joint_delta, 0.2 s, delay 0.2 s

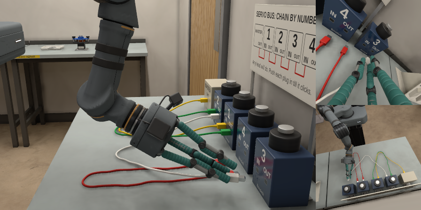R joints 64 -89 87 111 61 -91 128, 612 -99 862, 86 -21 -47, 46 -11 88, 19. Torso joints 874. Base. Camera 446 -684 1195, 5 95 -31, 100 -5 -1

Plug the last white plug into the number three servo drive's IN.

R544558498514301448457481
